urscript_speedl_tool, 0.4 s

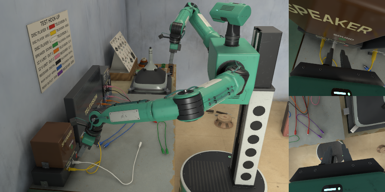R 160 538 1590, -14 99 2, 12 0 99, 30. L -296 726 919, -50 87 1, 2 0 100, 22. Base. Camera 809, -1 44 90, 100 2 0

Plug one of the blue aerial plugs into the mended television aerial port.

speedl(in_tool([0.000, 0.001, 0.000, 0.00, 0.00, 0.00]), a=5) # right
rq_move(186) # right
speedl(in_tool([-0.023, 0.166, -0.100, 0.49, 0.01, -0.86]), a=5) # left
rq_move(191) # left
set_base([0.000, 0.000, 0.000])
